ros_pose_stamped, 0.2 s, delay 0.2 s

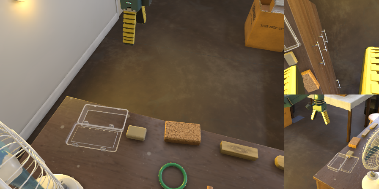R 337 -348 1077, 0 0 -100, 0 100 0, 92. Base. Camera 515 -862 1421, -20 62 -76, 96 28 -2
pose: {position: {x: 0.3372, y: -0.3481, z: 1.0770}, orientation: {x: 0.000, y: -1.000, z: 0.000, w: 0.000}}
gripper: {position: 0.0919}
base: {forward: 0.0000, left: 0.0000, turn_left: 0.000}

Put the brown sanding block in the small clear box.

pose: {position: {x: 0.3373, y: -0.3501, z: 1.0776}, orientation: {x: 0.000, y: -1.000, z: 0.000, w: 0.000}}
base: {forward: -0.0021, left: -0.0746, turn_left: 0.113}
